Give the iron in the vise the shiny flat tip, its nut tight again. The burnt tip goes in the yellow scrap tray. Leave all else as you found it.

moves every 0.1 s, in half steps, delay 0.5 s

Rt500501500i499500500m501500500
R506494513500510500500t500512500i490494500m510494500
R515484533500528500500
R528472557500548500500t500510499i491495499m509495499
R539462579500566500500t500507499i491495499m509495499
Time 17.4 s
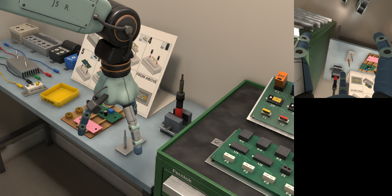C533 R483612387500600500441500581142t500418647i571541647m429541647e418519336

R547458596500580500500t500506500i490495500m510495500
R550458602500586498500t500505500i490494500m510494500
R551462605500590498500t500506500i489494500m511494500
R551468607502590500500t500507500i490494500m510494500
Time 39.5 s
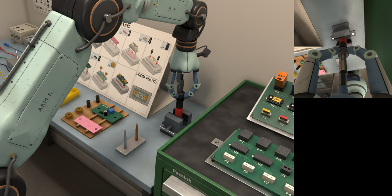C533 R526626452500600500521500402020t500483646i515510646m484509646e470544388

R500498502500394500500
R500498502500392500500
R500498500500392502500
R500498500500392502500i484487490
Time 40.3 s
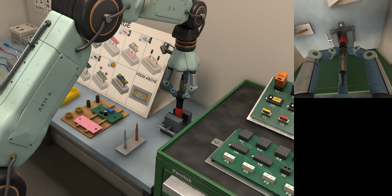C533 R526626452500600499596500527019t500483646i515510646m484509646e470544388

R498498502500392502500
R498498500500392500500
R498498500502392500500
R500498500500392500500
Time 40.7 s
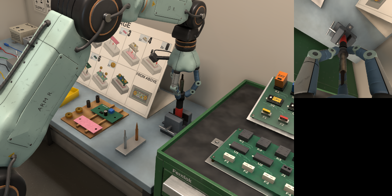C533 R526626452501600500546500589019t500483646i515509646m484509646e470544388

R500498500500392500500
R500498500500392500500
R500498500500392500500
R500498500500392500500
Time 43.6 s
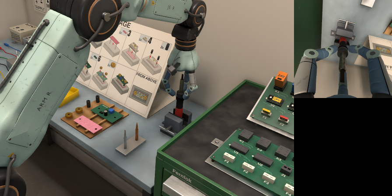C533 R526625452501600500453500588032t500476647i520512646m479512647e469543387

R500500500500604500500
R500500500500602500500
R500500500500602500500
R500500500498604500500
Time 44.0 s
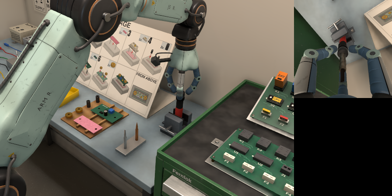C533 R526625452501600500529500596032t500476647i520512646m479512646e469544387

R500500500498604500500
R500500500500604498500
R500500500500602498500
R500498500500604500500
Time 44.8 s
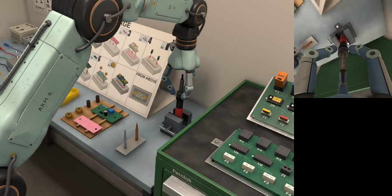C533 R526625452500600499596500471032t500476647i520512646m479512646e470544388

R500500500500604500500
R500500500500596500500
R500500500500560500500
hold
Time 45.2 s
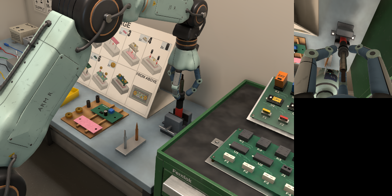C533 R526625452500600500547500411032t500476647i520512646m479512646e470544388

hold
hold
Rt500505500i496498500m504498500
R500500500500498500500
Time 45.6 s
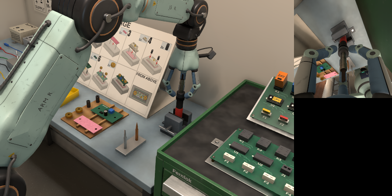C533 R526625452499600500477500403032t500476647i520512646m479512646e470544388

Rt500505500i496498500m504498500
R500500500500498500500t500505500i496497500m504498500
R500500500500496500500t500505500i500499500m504498500
R500500500500490500500t500501499i499499499m501500499
R500500500500456500500t500506497i491495496m508496496
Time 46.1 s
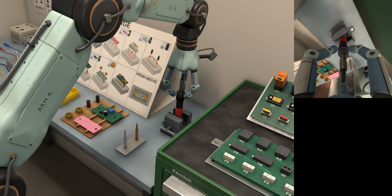C533 R526625452499600500473500404028t500478647i519511647m480511647e470544388

R500500500500416500500t500511494i484491492m515492492
R500500500500398500500i486491493m514493493
R500498500500396500500t500512495i486490492m515492492
R500498500500396500500t500513494i484489491m517492491
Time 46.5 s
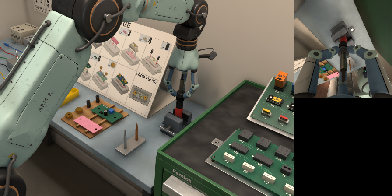C533 R526625452499600500476500403022t500482647i517510647m483509647e470544388

R500498500500396500500t500514493i482487489m519491489
R500498500500396500500i483487489
R500498500500396502500
R500498500500396502500
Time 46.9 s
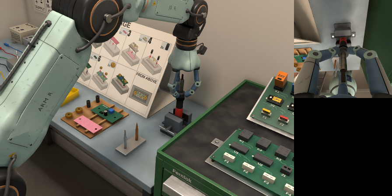C533 R526625452499600500537500407020t500483646i515510646m484509646e470544388

R500498500500396500500
R500498502502396500500
R500498502500396502500
R500498500500396502500
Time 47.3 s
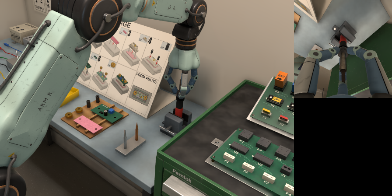C533 R526625452500600499592500461019t500483646i515510646m484509646e470544388

R500498502500396500500
R500498502500396500500
R500498500500396500500
R500498500500396502500
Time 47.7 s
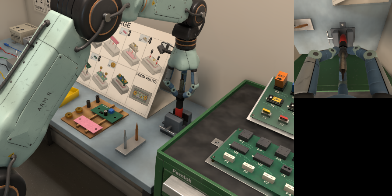C533 R526625452500600500592500538019t500483646i515510646m484509646e470544388

R498498502500396502500
R498498502500396500500
R500498500500396500500
R500498500500396500500
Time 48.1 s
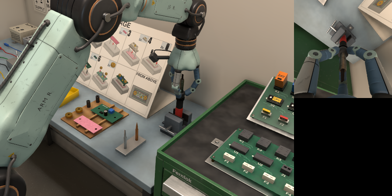C533 R526625452501600500537500593019t500483646i515509646m484508646e469544388

R500498500500398500500
R500498500500396502500
R500498500500396502500
R500498500502396500500t500515492i484487489m518491490
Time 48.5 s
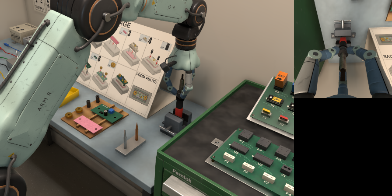C533 R526625452501600500460500592019t500483646i515509646m484508646e469544387

R498496500502396500500
R500496500500396500500
R500496500500404500500
R500494500500440500500
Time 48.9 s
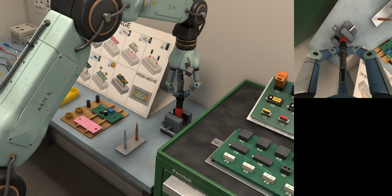C533 R526625452500600500407500536019t500483646i515509646m485508646e470544388

R500498500500478500500t500515493i482488489m516491491
hold
hold
R500478498
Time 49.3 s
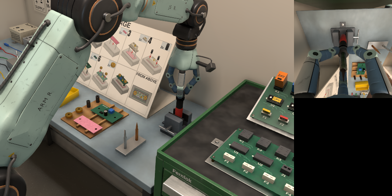C533 R526624452500600501408500460019t500483646i516509646m485509646e470544387

R500452500
R500436500i481489489m515490491
R500428500
R498426500
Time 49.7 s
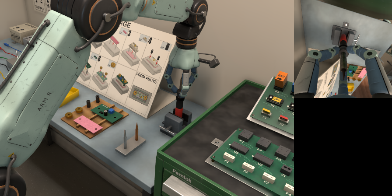C533 R526624452500600501417500444019t500483646i517508646m486509646e470544387

R497434495500504500500
R489466478500520500500
R478504458500538500500
R466538440500554500500
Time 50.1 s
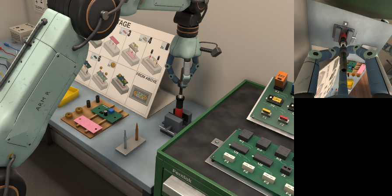C533 R526613452500600501417500444019t500483646i517508646m485508645e469543386

R460564429500562500500
R458580425500564502500
R460586427498564502500
R462588432498564500500
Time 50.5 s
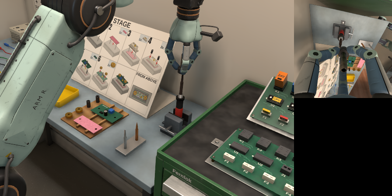C533 R524603449500600501412500453019t500483646i516508646m485508645e467540384

R463590434500560500500
R466592440500552500500
R473594452498542500500
R484590473498524500500
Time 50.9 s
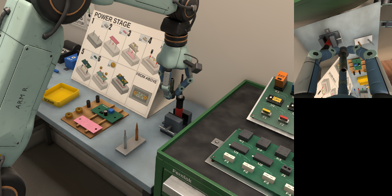C533 R516618434500600501400500498019t500483646i516508646m485508645e459531373

R495580491500510500500
R500562498
R500542498i480489489m516492492
R498520500
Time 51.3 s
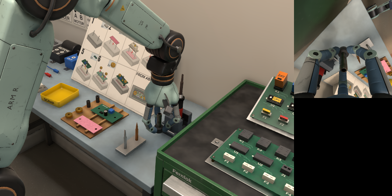C533 R508638420500600501408500540019t500483646i516508646m485508645e456527368

hold
hold
hold
R502500500
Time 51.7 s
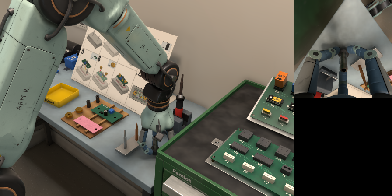C533 R507654417500600501412500547019t500483646i516509646m485508645e461531372

R500504500
R500508500
R500508500
R500508500
R500508500
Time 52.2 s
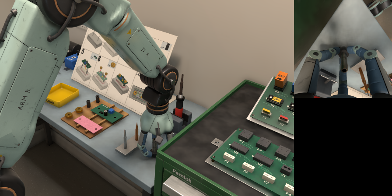C533 R507656418500600501412500547019t500484646i516509646m485508646e462532373

R500508500
R500500500
hold
hold
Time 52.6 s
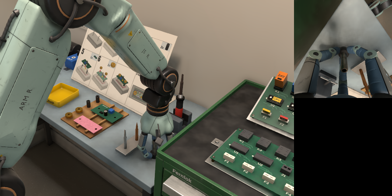C533 R507657418500600501412500547019t500484646i516509646m485508646e462532374

hold
hold
hold
R500500500t501508496i487493493m510495495
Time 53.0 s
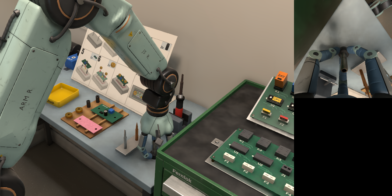C533 R507657418500600501412500547019t500484646i516509646m485508646e462533374

R500500500500498500500t500501499i498499499m502499499
Rt500498500i501501500m499501500
R500496500t500497500i503502500m497502500
R500478500t500497500i503502500m497502500
R500454500
R500430500t500498500
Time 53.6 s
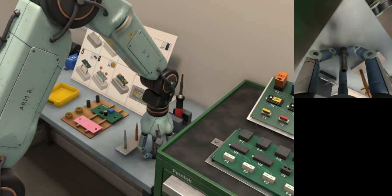C533 R507657418500600501412500547020t500483646i516509646m485508646e462533374

R502412502500498500500t500498500m499501500
R510404518500494500500t500498500
R519406535500488502500
R529410551498482502500
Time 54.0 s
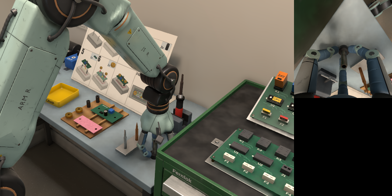C533 R507654418500600501411500546027t500480646i520511647m482510646e462532373

R537410564498480500500
R540416571500478500500
R542418573502474500500
R542424575500474500500
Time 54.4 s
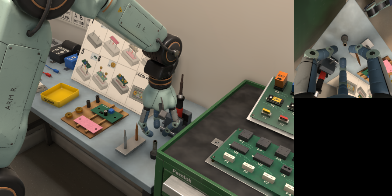C533 R508634420501600501410500543030t500477646i520512647m480511646e455527367

R540434573500476500500
R536452568500478500500
R532476555500482500500
R521512535502488500500
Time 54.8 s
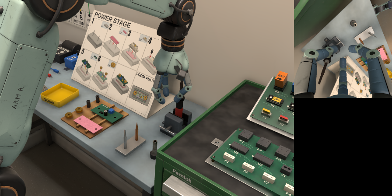C533 R516615434500600501404500528030t500477646i520512647m480511646e457529371

R510544516
R503556505500498500500
R500558502
R500550500
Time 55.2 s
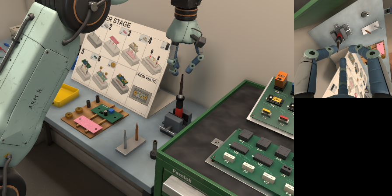C533 R524601449500600500401500511030t500477646i520512647m480511646e465537382

R500536500
R500520500
R500508500
hold
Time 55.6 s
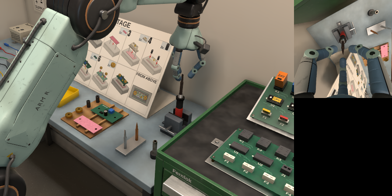C533 R526610452500600500400500507030t500477646i520512647m480511646e468542386

hold
Rt500504501i495497500m503498501
hold
R500500500500498500500t500505500i495497500m504498500
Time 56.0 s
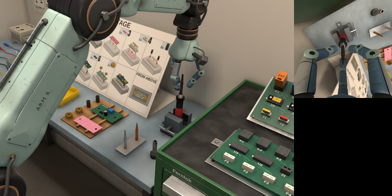C533 R526617452500600500400500507030t500477646i520512647m480511646e469543387

Rt500506500i495497500m505497500
R500500500500498500500t500506500i495497500m505497500
Rt500505500i495497500m505497500
R500500500500498500500t500506500i495497500m505497500
Rt500506500i495497500m505497500
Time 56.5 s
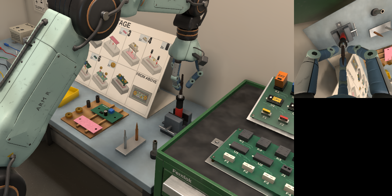C533 R526617452500600501400500507023t500480647i517510647m483510647e469543387

R500500500500498500500t500504500i495497500m505497500
Rt500503499i497498499m502499499
R500500500500498500500t500507496i491495495m508495495
R500496500t500512493i485492490m514492490
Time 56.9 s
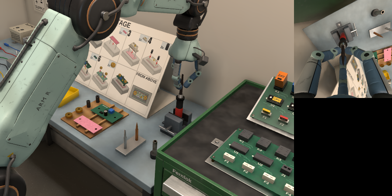C533 R526617452500600501400500505010t500487647i511506647m488507647e469543387

R500478500t500515491i482490487m518490488
R500458500t500514492
R498442502
R493436503t500513493i483491489m517490489
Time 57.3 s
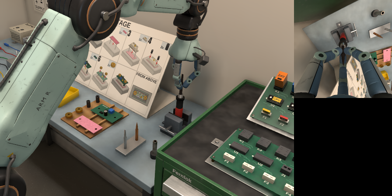C533 R526617452500600501400500504006t500490648i509505648m490505648e469543387

R474446510501500496500
R448462521499500492500
R419484530498500488500
R397504539498500486500
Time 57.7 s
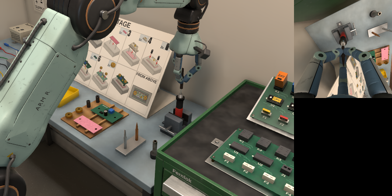C533 R526611452500600501400500503003t500491646i508504647m491505647e469542386

R391516543498502484500
R391522543500502484500
R391526543500500484500
R393530543498500486500
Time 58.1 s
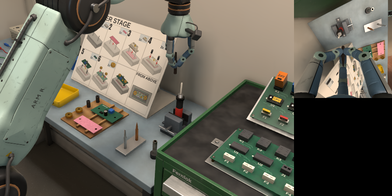C533 R518600455504600500400504504003t500491646i508504647m491505647e464539385

R391532543500502486500i483493489
R391532543500502484500
R393530541500500484500
R395530543498500486500
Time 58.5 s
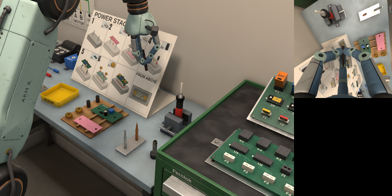C533 R494604464517599500402517504003t500491646i508504647m491505647e452533384

R393532543498502486500t500509496i488495493m513492492
R395534543500502486500
R393536543500500486500
R395538541500500484500
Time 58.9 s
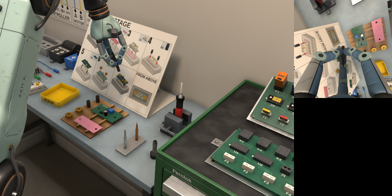C533 R470611474529596499405529505003t500491646i508505647m491505647e444533389

R397544541500500484500
R401550538500500486500
R421556531499500490500t500510495m514492491
R444558522501500492500t500509495
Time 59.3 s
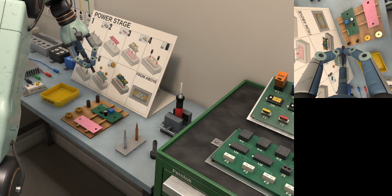C533 R447618483540592498409540506004t500491647i508505647m491505647e434538399

R470550514
R489538504
R498520500
hold
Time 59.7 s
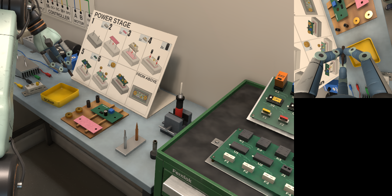C533 R424628491551586497414551506004t500491647i508505647m490505647e420550412

hold
hold
R493516503
R487532506
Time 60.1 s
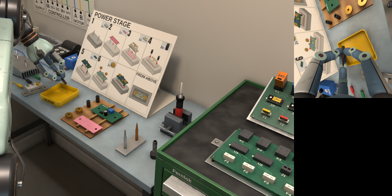C533 R419638494553585497415553506004t500491647i508505647m491505647e414557417

R489542506
R495546503
R500542500
R500530500
R500516500
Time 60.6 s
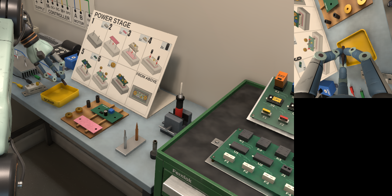C533 R418639494553585498415553506004t500491647i508505647m491505647e413558418

hold
hold
hold
Rt500505498i494497497m507496496
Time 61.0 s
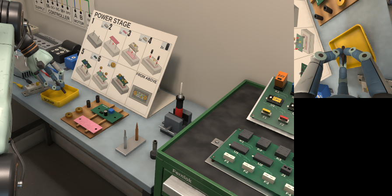C533 R417649495553585497415553506004t500491647i508505647m491505647e412563421

R500500500498500500500t500501500i499500500m501500500
Rt500498500i502501500m498501500
R500500500t500496500i503502500m497502500
R500498500500498500500t500489499i509505499m492505499
Rt500488499i510505499m491505499
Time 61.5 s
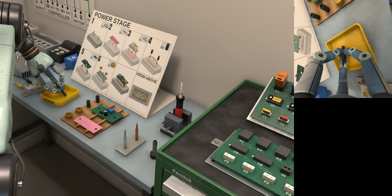C533 R417651495553585498415553506004t500491647i508505647m491505647e412564421

R500500500t500492500i507504500m494503500
R500498500
R500478500
R500456498
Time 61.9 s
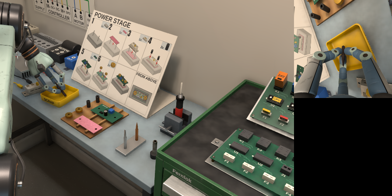C533 R417651495553585497415553506009t500489647i510506647m488507647e412564421

R505440495
R514432486500500502500
R536438463503504508500
R560450438504508515500
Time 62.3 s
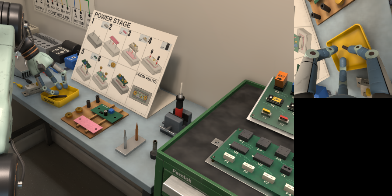C533 R417651495553585497415553505028t500478647i519511647m481511647e412564421

R574462424506510517500
R579472417506512517500
R579480415505512519500
R582484413505512519500
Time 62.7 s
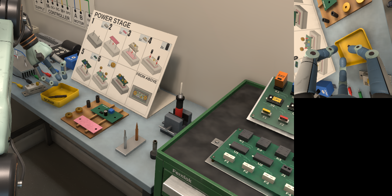C533 R418638493552585498415552505029t500477647i519511647m481511647e414557417

R581486415505512519500
R581488415503514519500
R581490415503514519500
R581492415503512519500
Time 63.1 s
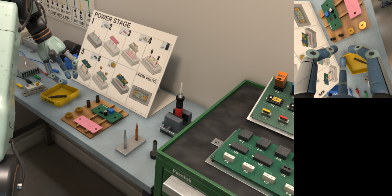C533 R433630478541591498410541513029t500477647i519511647m481511647e427539401

R581492415501512518500
R582496413501514518500
R581502417501514518500
R579510419501512518500
